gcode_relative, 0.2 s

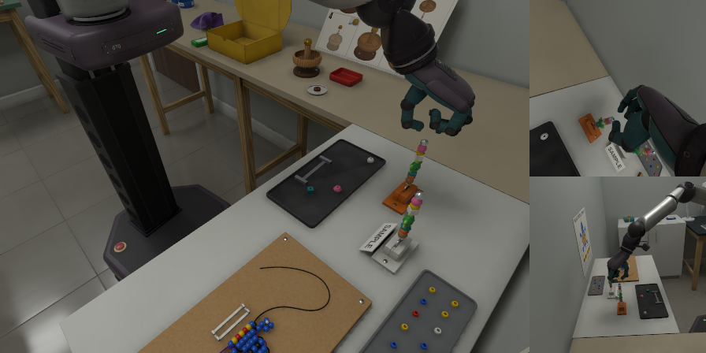R 774 148 162, 0 -1 -100, 92 38 0, 8, tips 17 31 107, 18 64 108, 6 43 74, -10 40 66, -21 39 60. Camera 842 -355 477, -48 55 -68, 78 63 -4

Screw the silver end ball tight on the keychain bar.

G91 G1 X-0.7 Y0.9 Z3.0 A0.5 B0.1 C7.5 S7.3
